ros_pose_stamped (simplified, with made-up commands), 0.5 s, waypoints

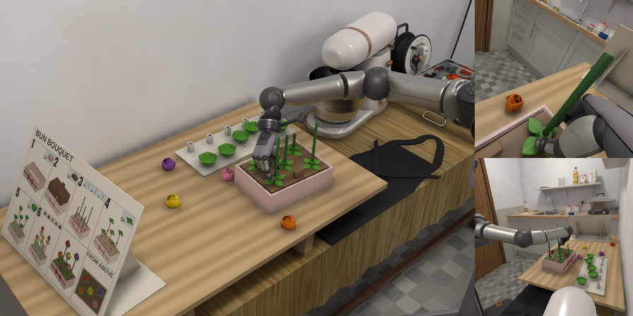R 548 -250 211, -27 26 -93, 71 71 -1, 5, tips 14 27 105, 13 52 106, 5 38 54, -8 36 48. Base. Camera 870 934 1167, -15 -79 -59, -99 17 2
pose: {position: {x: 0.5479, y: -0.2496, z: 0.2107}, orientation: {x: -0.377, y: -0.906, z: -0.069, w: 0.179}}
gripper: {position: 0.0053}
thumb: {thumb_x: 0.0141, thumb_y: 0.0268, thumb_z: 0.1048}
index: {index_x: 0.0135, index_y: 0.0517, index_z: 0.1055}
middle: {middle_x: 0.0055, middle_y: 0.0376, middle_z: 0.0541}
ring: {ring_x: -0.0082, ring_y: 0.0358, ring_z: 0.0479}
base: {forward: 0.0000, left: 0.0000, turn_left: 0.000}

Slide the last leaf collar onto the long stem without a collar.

pose: {position: {x: 0.5482, y: -0.2496, z: 0.2068}, orientation: {x: -0.362, y: -0.912, z: -0.066, w: 0.180}}
gripper: {position: 0.0000}
thumb: {thumb_x: 0.0151, thumb_y: 0.0338, thumb_z: 0.1029}
index: {index_x: 0.0143, index_y: 0.0448, index_z: 0.1038}
middle: {middle_x: 0.0055, middle_y: 0.0377, middle_z: 0.0541}
ring: {ring_x: -0.0082, ring_y: 0.0359, ring_z: 0.0478}
base: {forward: 0.0004, left: 0.0002, turn_left: 0.000}
